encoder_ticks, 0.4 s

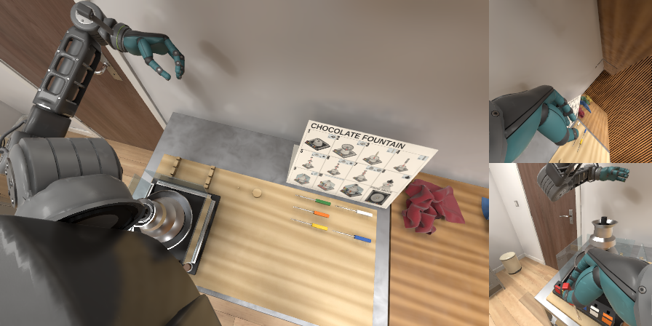R joints -52 22 -71 124 -11 -41 10, -154 153 210, -50 34 -79, 54 84 2, 2, tips 15 34 124, 16 57 126, 7 45 64, -10 42 57. L joints -45 39 68 106 132 -90 6, 257 493 465, 0 -94 -34, -100 0 1, 14, tips 15 -32 124, 21 -61 125, 4 -61 125, -13 -61 122. Torso joints 531. Base. Head 57 68. Camera 191 48 869, 20 31 -93, 84 -54 0
1460,2301,1235,3453,1919,1583,2166,2,15,34,124,16,57,126,7,45,64,-10,42,57,1541,2488,2822,3256,3551,1027,2120,14,15,-32,124,21,-61,125,4,-61,125,-13,-61,122,531,0,0,2048,2699,2824

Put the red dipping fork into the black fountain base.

1444,2178,1207,3296,1805,1728,2372,0,16,43,121,17,49,123,7,45,63,-10,43,57,1541,2488,2822,3256,3551,1027,2120,14,15,-32,124,21,-61,125,4,-61,125,-13,-61,122,530,0,0,2048,2697,2824
